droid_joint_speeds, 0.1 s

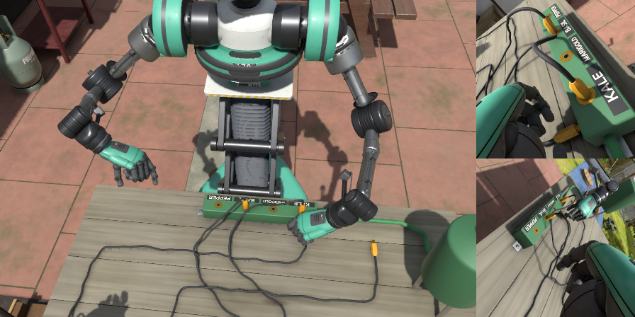R joints 22 50 0 111 -89 91 106, 478 -257 178, 28 7 -96, -11 99 4, 54, tips 15 0 124, 15 94 125, 6 44 74, -10 40 66, -21 39 60. L joints 31 33 -19 87 74 -90 -67, 508 205 24, -7 0 -100, -8 100 1, 18, tips 17 -24 106, 17 -70 108, 6 -43 74, -10 -40 66, -21 -39 60. Torso joints 280. Base. Camera 1066 112 1035, -62 -10 -78, -11 99 -4

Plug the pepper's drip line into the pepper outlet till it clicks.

[0.00, 0.00, 0.00, 0.00, 0.00, 0.00, 0.00, 0.43, 0.000, 0.000, 0.000, 0.000, 0.000, 0.000, 0.000, 0.000, 0.000, 0.000, 0.000, 0.000, 0.000, 0.000, 0.000, 0.00, 0.00, 0.00, 0.00, 0.00, 0.00, 0.00, 0.81, 0.000, 0.000, 0.000, 0.000, 0.000, 0.000, 0.000, 0.000, 0.000, 0.000, 0.000, 0.000, 0.000, 0.000, 0.000, 0.000, 0.000, 0.000, 0.00]
